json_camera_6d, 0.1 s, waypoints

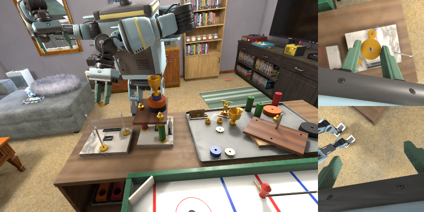R -506 -287 761, 28 90 34, -66 44 -61, 110. L -223 -23 594, -11 99 9, -91 -14 40, 35. Base. Camera 1301, -10 -85 -52
{"right": {"position": [-0.506, -0.287, 0.761], "rotation": [0.699, 0.051, -0.713, -0.658, 0.437, -0.614], "gripper": 0.110}, "left": {"position": [-0.223, -0.023, 0.594], "rotation": [-0.409, 0.034, -0.912, -0.906, -0.137, 0.401], "gripper": 0.035}, "base": [0.000, 0.000, 0.000]}

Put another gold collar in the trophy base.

{"right": {"position": [-0.505, -0.287, 0.761], "rotation": [0.695, 0.056, -0.716, -0.663, 0.435, -0.609], "gripper": 0.110}, "left": {"position": [-0.300, 0.000, 0.648], "rotation": [-0.395, 0.027, -0.918, -0.912, -0.130, 0.388], "gripper": 0.032}, "base": [0.000, 0.000, 0.000]}
